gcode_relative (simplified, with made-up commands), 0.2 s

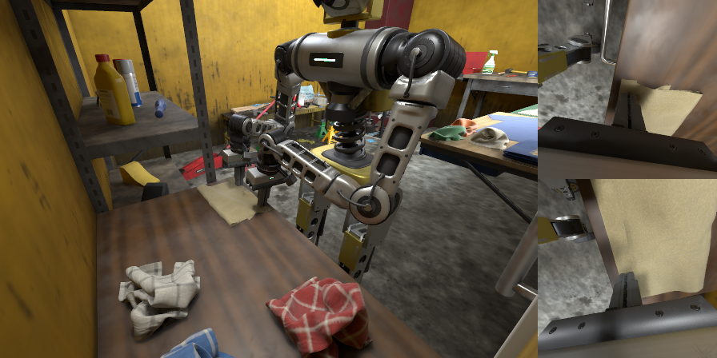R 266 -231 840, 8 -5 -100, 100 3 8, 2. L 264 -70 841, 8 -18 -98, 100 3 8, 2. Base. Camera 590 516 1269, -46 -76 -46, -85 52 -2

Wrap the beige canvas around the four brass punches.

T1 G91 G1 X4.0 Y1.9 Z0.0 A0.0 B2.2 C0.0 S15.0
T2 G91 G1 X4.3 Y-0.4 Z-0.1 A0.0 B1.7 C-0.5 S7.8
